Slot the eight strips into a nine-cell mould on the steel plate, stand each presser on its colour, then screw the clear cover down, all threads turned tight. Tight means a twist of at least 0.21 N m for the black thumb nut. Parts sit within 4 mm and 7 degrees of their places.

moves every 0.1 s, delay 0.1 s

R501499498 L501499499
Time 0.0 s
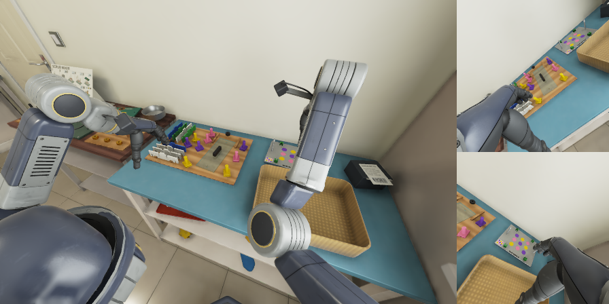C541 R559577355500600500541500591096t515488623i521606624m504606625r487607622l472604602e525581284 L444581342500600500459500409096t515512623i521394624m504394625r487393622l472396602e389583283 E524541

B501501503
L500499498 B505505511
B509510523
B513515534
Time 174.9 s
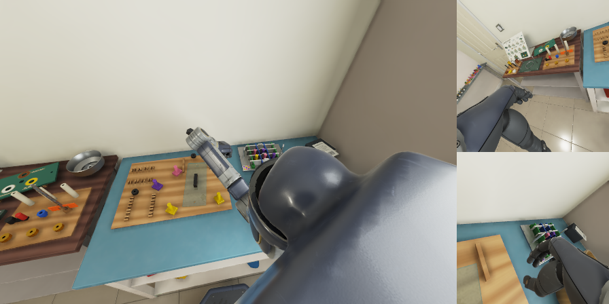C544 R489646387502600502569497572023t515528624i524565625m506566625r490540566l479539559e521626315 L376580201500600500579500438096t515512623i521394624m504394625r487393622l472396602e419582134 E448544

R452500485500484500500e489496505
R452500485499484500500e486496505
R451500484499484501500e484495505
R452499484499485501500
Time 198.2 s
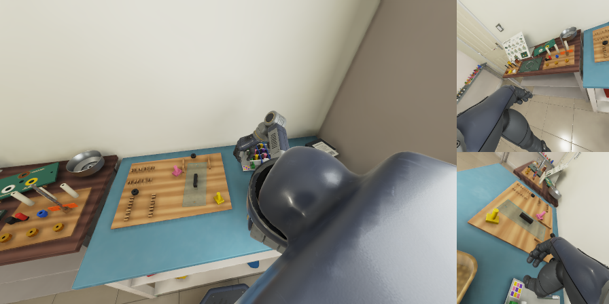C544 R518645386500600501400500496023t515528624i524566626m506566625r490540566l479539560e548618320 L376579201500600500579500438096t515512623i521394624m504394625r487393622l472396602e419582134 E448544

R478500469499482500500
R478500469499482500500e502503494
R479500469499482500500e509500494
R479500469499482500500e510498496
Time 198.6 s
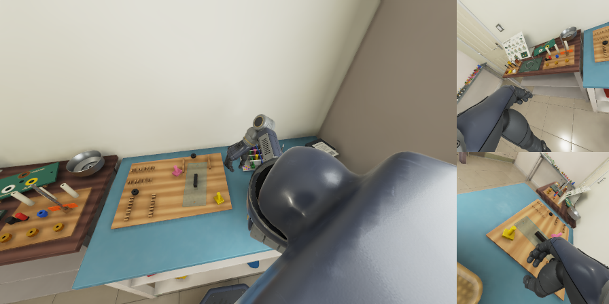C544 R510645374500600501404501472023t515528624i524566626m506566625r490540566l479539560e547621316 L376580201501600500579500438096t515512623i521394624m504394625r487393622l472396602e419582134 E448544

R478500469499482501500e510497498
R479500470500482501500e509496500
R479502470500482500500e509495502
R479505470499482500500e508493504
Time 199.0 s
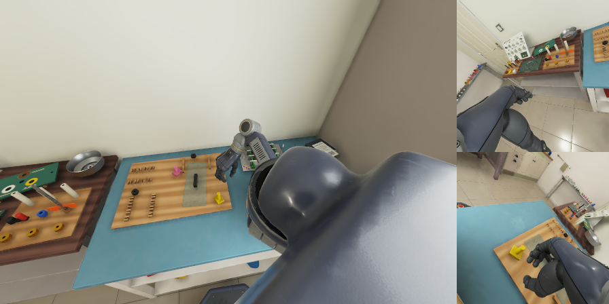C544 R499646359500600501417501444023t515528624i524566626m506566625r490540566l479539560e551620314 L376580201500600500579500438096t515512623i521394624m504394625r487393622l472396602e419582134 E448544

R480509471499482501500e507493506
R484512477499485501500e507493506
R491514486500492500500e504496503
R496511493500497500500e501499499
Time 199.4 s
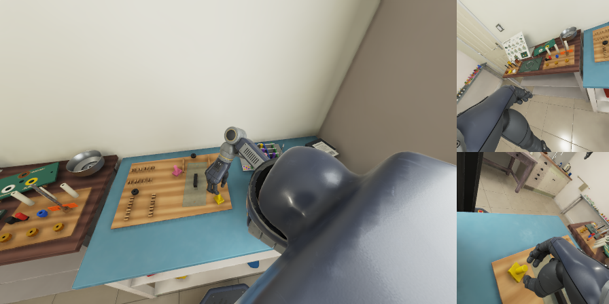C544 R490650348500600500434500425023t515528624i524566626m506566625r490540566l479539560e555617316 L376579201501600500579500438096t515512623i521394624m504394625r487393622l472396602e419582134 E448544

hold
hold
hold
hold
R501500500
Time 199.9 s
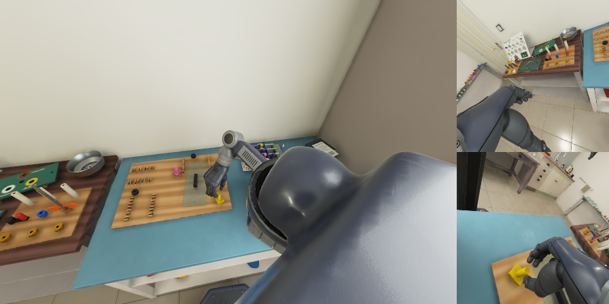C544 R490652347500600500435500424023t515528624i524566626m506566625r490540566l479539560e555617316 L376580201500600500579500438096t515512623i521394624m504394625r487393622l472396602e419582134 E448544

R501500501
hold
hold
hold
R500504499
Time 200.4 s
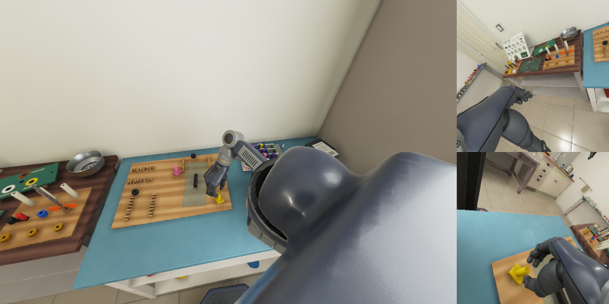C544 R490652347500600500434500425023t515528624i524566626m506566625r490540566l479539560e555617316 L376580201501600500579500438096t515512623i521394624m504394625r487393622l472396602e419582134 E448544

R500509498
R500510499
R501509500t500503500i500495500m501495500
R501508499t500504500
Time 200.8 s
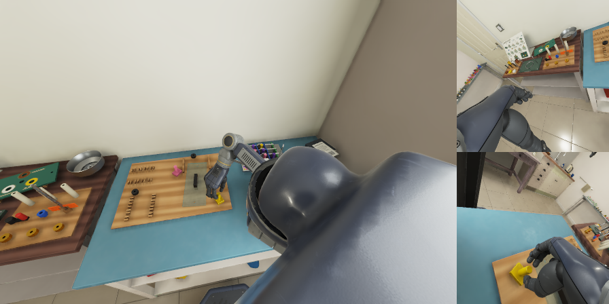C544 R490656347500600500434500425023t515528624i524566626m506566625r490540566l479539560e554618315 L376580201500600500579500438096t515512623i521394624m504394625r487393622l472396602e419582134 E448544

R501507499i500494500m500495500
R501504499t500503501i500494500m500494500
Rt500503501i500494500m500494500
R500500500t500504500i500494500m500494500
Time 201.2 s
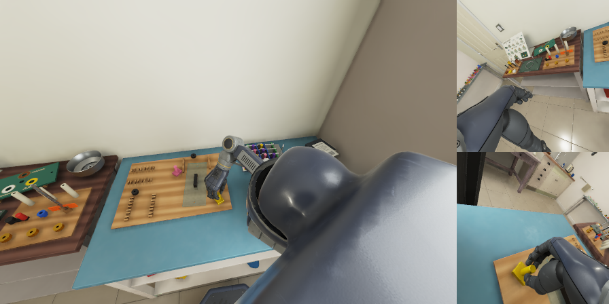C544 R490659347500600500434500425013t515532624i524559626m506560626r490540566l479539560e554619314 L376580201500600500579500438096t515512623i521394624m504394625r487393622l472396602e419582134 E448544

Rt500503499i499498499m500499499
R501499500t500507497i499497498m500498498r500500499l500500499
R501493500t501512497i498495498m499496498r500500497l501500498
R501486500500501500500t501513496i499494498m499494498l501500497
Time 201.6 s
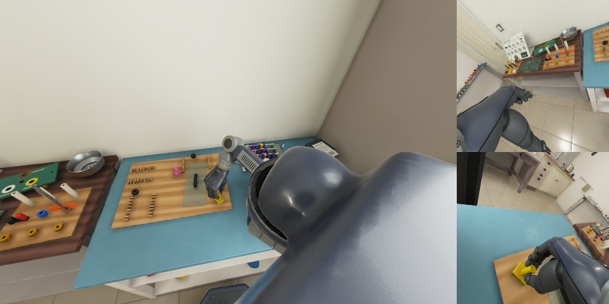C544 R490658347500600500434500425009t515533624i524557625m507557625r490540565l479539559e554619314 L376580201501600500579500438096t515512623i521394624m504394625r487393622l472396602e419582134 E448544

R502478501500506500500r500500497
R504472503500512500500i498493497m500494497r500500497l501500497
R509470507500516500500r500500497
R513472511500517500500r500500497l500500498e511495498
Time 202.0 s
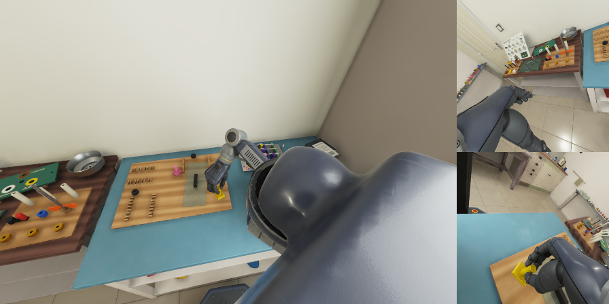C544 R491648348500600500425500433007t515534624i524557625m506556625r490540561l479539556e555618314 L376580201501600500579500438096t515512623i521394624m504394625r487393622l472396602e419582134 E448544

R518477516500518500500i499493498r500500497l500500498
R521483520500518500500
R523489522500518500500r500501498l500501498
R524493523500518500500
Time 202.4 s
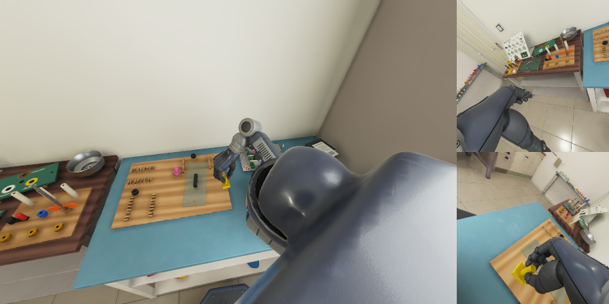C544 R498639356500600500410500456007t515534624i524557626m506556625r491540558l479539553e560616313 L376580201500600500579500438096t515512623i521394624m504394625r487393622l472396602e419582134 E448544

R524496523500518500500
R524498523500518500500r499501499l500501499
R525500523500518500500e508497496
R525500523501518500500e508497496
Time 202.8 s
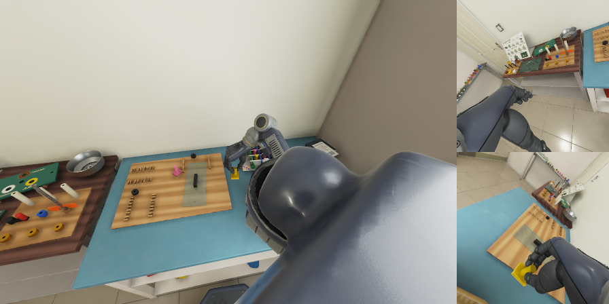C544 R509638366500600499401500483007t515534624i524557626m506556625r490541557l479540552e562616311 L376580201500600500579500438096t515512623i521394624m504394625r487393622l472396602e419582134 E448544

R525499523501518500500r500502499l500501499e506497497
R524499523501518500500e505497498
R524500524500518500500
R525500523500518500500e499501501
